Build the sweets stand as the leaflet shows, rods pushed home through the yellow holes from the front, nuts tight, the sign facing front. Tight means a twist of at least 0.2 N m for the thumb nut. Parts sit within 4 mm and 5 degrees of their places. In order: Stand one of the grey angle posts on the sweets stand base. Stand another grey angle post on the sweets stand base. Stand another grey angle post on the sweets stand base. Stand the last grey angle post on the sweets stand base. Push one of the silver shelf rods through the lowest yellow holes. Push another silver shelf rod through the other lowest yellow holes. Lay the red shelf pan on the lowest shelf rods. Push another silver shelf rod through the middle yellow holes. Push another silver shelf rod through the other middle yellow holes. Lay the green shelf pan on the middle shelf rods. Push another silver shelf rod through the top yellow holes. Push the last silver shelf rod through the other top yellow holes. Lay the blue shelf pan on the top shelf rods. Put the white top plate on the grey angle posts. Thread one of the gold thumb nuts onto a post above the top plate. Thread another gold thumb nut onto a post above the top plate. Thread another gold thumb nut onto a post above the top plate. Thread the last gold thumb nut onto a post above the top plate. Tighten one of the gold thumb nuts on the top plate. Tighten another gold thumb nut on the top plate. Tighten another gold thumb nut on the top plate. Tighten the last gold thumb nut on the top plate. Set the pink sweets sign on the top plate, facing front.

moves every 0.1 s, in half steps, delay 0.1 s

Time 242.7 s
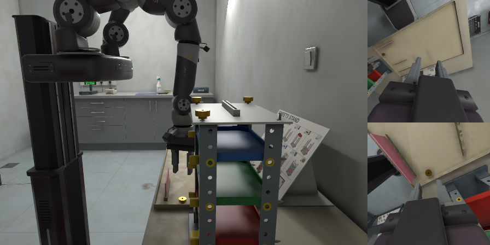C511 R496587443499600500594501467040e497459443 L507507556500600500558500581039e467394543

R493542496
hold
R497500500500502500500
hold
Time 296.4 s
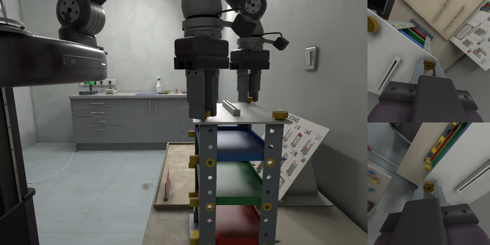C511 R507519358500600500581500558026e471402352 L543518414500600500597500524026e490417426

R499500502502622501504 L497500500500622500504
R499500502502622501500 L497500500500622500500
R499500502501622498500 L497500500500620500500
R497500500501622498500 L497500500500620500500
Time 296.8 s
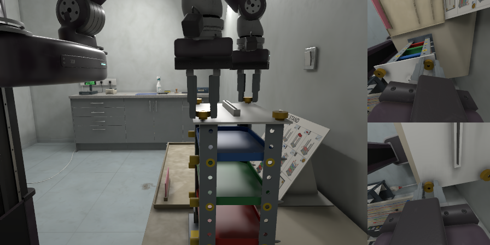C511 R507519358500600500596500473026e472402352 L543518414500600500580500440026e490417426

R497500500503620500500 L497500500500622500500
R497500500502620501500 L497500500500622500500
R497500500502622501500 L497500500502622501500
R499500502502622501500 L497500500502622501500
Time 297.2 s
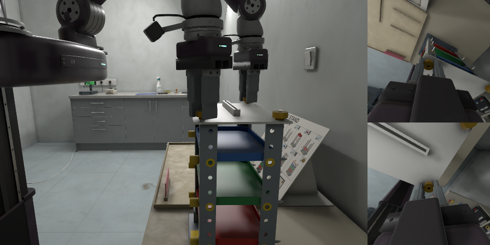C511 R507519358500600500540499408026e472402352 L543518414500600500504500400026e490417426

R499500502503622500500 L497500500500622500500
R497500500503622500500 L497500500500622500500
R497500500503622500500 L497500500502620501500
R497500500501622498500 L497500500502620501500
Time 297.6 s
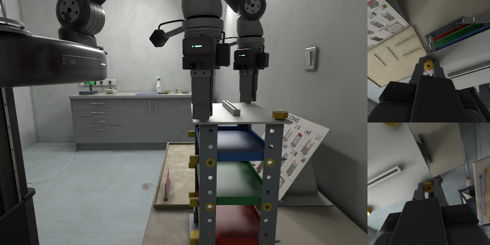C511 R507519358500600500454500411026e472402352 L543518414500600500425500434026e490417426

R497500500501622498500 L497500500500622500500
R499500502503620500500 L497500500500622500500
R500500500503620500500 L497500500500622500500
R500500500501622498500 L497500500500622500500
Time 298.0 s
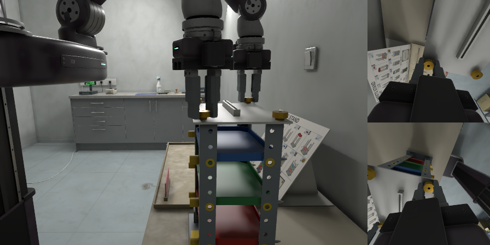C511 R507519358500600500402500480026e472402352 L542518414500600500402500517026e490417426

R497500500501622498500 L497500500500622500500
R497500500501622498500 L497500500500620500500
R497500500500614500500 L497500500500612500500
R497500500500572500500 L497500500500572500500
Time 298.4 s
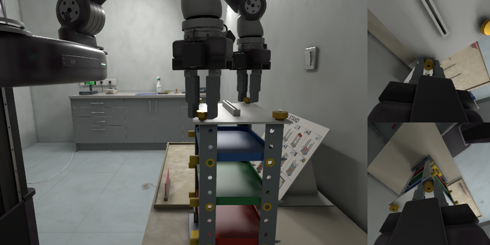C511 R507520358500600500422500562026e472402352 L542518414500600500449500586026e490417426

R497500500500518500510 L497500500500520500510
R497500500500454500508 L497500500500456500508
R500498500500406500500 L499498502500406500500
R499498502498384499500 L499496502500382500500
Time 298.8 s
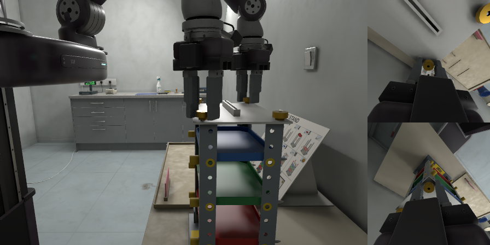C511 R507520358500600500410500543034e472402352 L542519414500600500432500573034e490417426

R497498500498378499500 L497498500500378500500
R497498500500378500500 L497498500500378500500
R497498500500378500500 L497498500500378500500
R497498500498378499500 L497498500500378500500
